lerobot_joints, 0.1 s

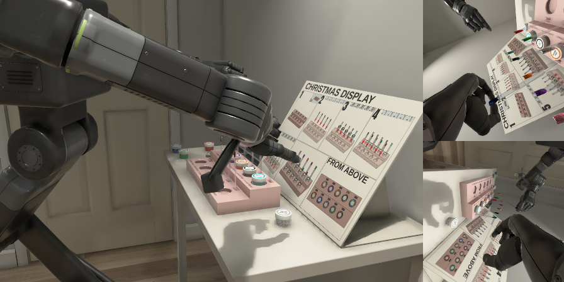R joints 98 59 -120 86 -5 46 7, 534 -217 177, 71 50 -50, -58 81 0, 25, tips 15 19 125, 15 75 126, 6 43 74, -10 40 66, -21 39 59. L joints 55 45 -73 138 -7 -72 -1, 464 108 244, 89 33 -32, -37 93 -7, 1, tips 17 -35 106, 18 -57 108, 7 -45 62, -10 -42 56, -22 -42 51. Torso joints 303. Base. Camera 488 -840 367, -13 96 -26, 99 13 0
{"right_j1.pos": 98.0, "right_j2.pos": 58.8, "right_j3.pos": -120.0, "right_j4.pos": 86.2, "right_j5.pos": -5.0, "right_j6.pos": 46.3, "right_j7.pos": 7.2, "right_grip.pos": 26, "right_thumb_x.pos": 15.1, "right_thumb_y.pos": 18.9, "right_thumb_z.pos": 124.9, "right_index_x.pos": 14.9, "right_index_y.pos": 74.9, "right_index_z.pos": 125.7, "right_middle_x.pos": 6.1, "right_middle_y.pos": 43.5, "right_middle_z.pos": 74.2, "right_ring_x.pos": -9.8, "right_ring_y.pos": 40.3, "right_ring_z.pos": 65.8, "right_little_x.pos": -21.1, "right_little_y.pos": 38.9, "right_little_z.pos": 59.4, "left_j1.pos": 55.3, "left_j2.pos": 45.2, "left_j3.pos": -73.0, "left_j4.pos": 138.2, "left_j5.pos": -7.3, "left_j6.pos": -72.4, "left_j7.pos": -1.5, "left_grip.pos": 1, "left_thumb_x.pos": 17.2, "left_thumb_y.pos": -35.1, "left_thumb_z.pos": 105.8, "left_index_x.pos": 18.5, "left_index_y.pos": -56.7, "left_index_z.pos": 108.0, "left_middle_x.pos": 6.7, "left_middle_y.pos": -45.3, "left_middle_z.pos": 62.4, "left_ring_x.pos": -10.1, "left_ring_y.pos": -42.3, "left_ring_z.pos": 56.2, "left_little_x.pos": -21.9, "left_little_y.pos": -41.7, "left_little_z.pos": 50.9, "t1.pos": 303.3, "forward.pos": 0.0, "left.pos": 0.0, "turn_left.pos": 0.0}

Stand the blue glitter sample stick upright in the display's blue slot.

{"right_j1.pos": 98.1, "right_j2.pos": 58.9, "right_j3.pos": -120.0, "right_j4.pos": 86.2, "right_j5.pos": -5.1, "right_j6.pos": 46.3, "right_j7.pos": 7.2, "right_grip.pos": 27, "right_thumb_x.pos": 15.2, "right_thumb_y.pos": 19.0, "right_thumb_z.pos": 124.9, "right_index_x.pos": 14.8, "right_index_y.pos": 74.6, "right_index_z.pos": 125.7, "right_middle_x.pos": 6.0, "right_middle_y.pos": 43.7, "right_middle_z.pos": 74.5, "right_ring_x.pos": -9.9, "right_ring_y.pos": 40.4, "right_ring_z.pos": 65.7, "right_little_x.pos": -20.7, "right_little_y.pos": 38.8, "right_little_z.pos": 59.3, "left_j1.pos": 46.0, "left_j2.pos": 44.1, "left_j3.pos": -80.1, "left_j4.pos": 138.7, "left_j5.pos": -29.7, "left_j6.pos": -73.1, "left_j7.pos": -1.1, "left_grip.pos": 0, "left_thumb_x.pos": 17.9, "left_thumb_y.pos": -40.6, "left_thumb_z.pos": 103.6, "left_index_x.pos": 19.5, "left_index_y.pos": -51.2, "left_index_z.pos": 105.3, "left_middle_x.pos": 6.7, "left_middle_y.pos": -44.5, "left_middle_z.pos": 63.0, "left_ring_x.pos": -10.6, "left_ring_y.pos": -41.8, "left_ring_z.pos": 56.7, "left_little_x.pos": -21.6, "left_little_y.pos": -41.7, "left_little_z.pos": 50.8, "t1.pos": 303.1, "forward.pos": 0.1, "left.pos": 0.0, "turn_left.pos": 0.0}
